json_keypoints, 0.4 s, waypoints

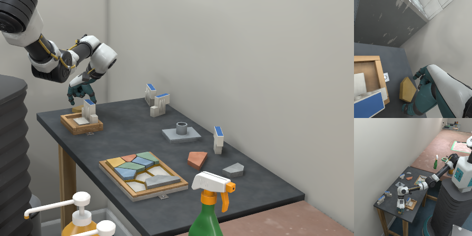R 604 -46 32, 21 -1 -98, 5 100 0, 48, tips 15 4 124, 15 89 126, 7 44 74, -10 40 66, -21 39 59. Camera -1172 -1013 764, 88 30 -36, 34 -94 4
{"arm": {"points": [578.9, -44.3, 149.3, 602.6, -79.5, 32.1, 605.7, -11.9, 31.9], "thumb": [14.7, 3.8, 124.4], "index": [14.9, 89.4, 125.5], "middle": [6.5, 43.5, 73.7], "ring": [-9.9, 40.4, 65.8], "little": [-21.4, 39.4, 59.3]}}

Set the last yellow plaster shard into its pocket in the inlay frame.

{"arm": {"points": [579.5, -44.5, 136.3, 603.3, -79.3, 19.1, 606.4, -12.6, 18.9], "thumb": [14.8, 4.6, 124.4], "index": [15.4, 89.7, 125.5], "middle": [6.6, 43.5, 73.8], "ring": [-9.9, 40.2, 66.6], "little": [-21.2, 39.8, 59.7]}}
